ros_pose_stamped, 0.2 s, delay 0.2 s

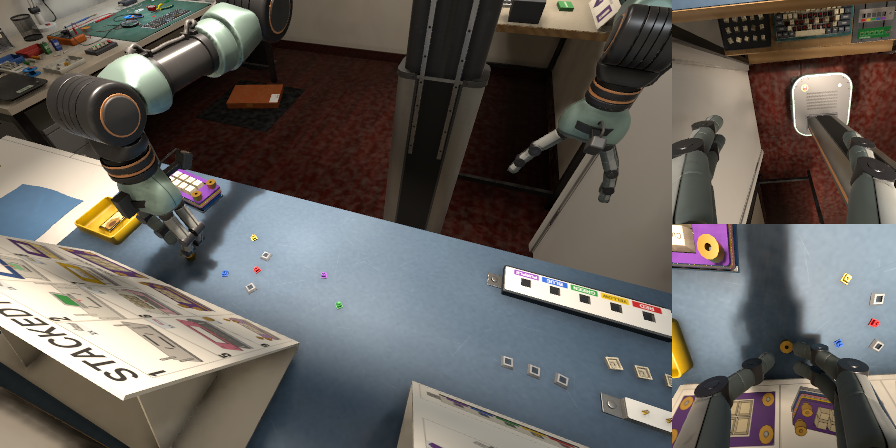R 528 -307 50, 0 0 -100, 5 100 0, 20, tips 0 -19 145, 12 18 147, -12 18 147. L 173 263 62, -1 -1 -100, -13 -99 1, 126, tips 0 75 145, 12 -74 147, -12 -74 147. Base. Camera 749 74 471, -61 -27 -75, -37 93 -3
right_pose: {position: {x: 0.5281, y: -0.3070, z: 0.0500}, orientation: {x: -0.025, y: -1.000, z: 0.000, w: 0.000}}
right_gripper: {position: 0.0199}
right_thumb: {thumb_x: 0.0000, thumb_y: -0.0191, thumb_z: 0.1452}
right_index: {index_x: 0.0115, index_y: 0.0176, index_z: 0.1467}
right_middle: {middle_x: -0.0115, middle_y: 0.0181, middle_z: 0.1467}
left_pose: {position: {x: 0.1730, y: 0.2631, z: 0.0621}, orientation: {x: 0.998, y: -0.066, z: -0.003, w: 0.004}}
left_gripper: {position: 0.1261}
left_thumb: {thumb_x: 0.0000, thumb_y: 0.0751, thumb_z: 0.1454}
left_index: {index_x: 0.0115, index_y: -0.0741, index_z: 0.1465}
left_middle: {middle_x: -0.0115, middle_y: -0.0741, middle_z: 0.1465}
base: {forward: 0.0000, left: 0.0000, turn_left: 0.000}

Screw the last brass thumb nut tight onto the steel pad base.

right_pose: {position: {x: 0.5282, y: -0.3073, z: 0.0440}, orientation: {x: -0.026, y: -1.000, z: 0.000, w: -0.001}}
right_gripper: {position: 0.0195}
right_thumb: {thumb_x: 0.0000, thumb_y: -0.0185, thumb_z: 0.1451}
right_index: {index_x: 0.0115, index_y: 0.0173, index_z: 0.1468}
right_middle: {middle_x: -0.0115, middle_y: 0.0180, middle_z: 0.1468}
left_pose: {position: {x: 0.1731, y: 0.2631, z: 0.0621}, orientation: {x: 0.998, y: -0.066, z: -0.003, w: 0.004}}
base: {forward: 0.0000, left: 0.0001, turn_left: 0.000}
